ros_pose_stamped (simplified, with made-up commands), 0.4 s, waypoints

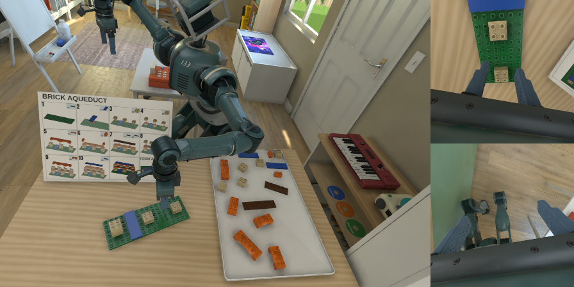R 359 -211 1074, 0 0 -100, 0 -100 0, 110. L 442 511 888, 0 0 -100, -38 -93 0, 42. Base. Camera 645 894 1526, -52 -54 -66, -80 57 17
right_pose: {position: {x: 0.3593, y: -0.2112, z: 1.0743}, orientation: {x: -1.000, y: 0.000, z: 0.001, w: 0.000}}
right_gripper: {position: 0.1100}
left_pose: {position: {x: 0.4421, y: 0.5114, z: 0.8875}, orientation: {x: -0.981, y: 0.193, z: 0.000, w: 0.002}}
left_gripper: {position: 0.0424}
base: {forward: 0.0000, left: 0.0000, turn_left: 0.000}

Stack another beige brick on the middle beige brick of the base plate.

right_pose: {position: {x: 0.3591, y: -0.2111, z: 1.0743}, orientation: {x: -1.000, y: 0.000, z: 0.000, w: 0.000}}
left_pose: {position: {x: 0.2824, y: 0.5220, z: 0.8708}, orientation: {x: -0.936, y: 0.352, z: 0.000, w: -0.002}}
base: {forward: -0.0001, left: 0.0000, turn_left: 0.000}
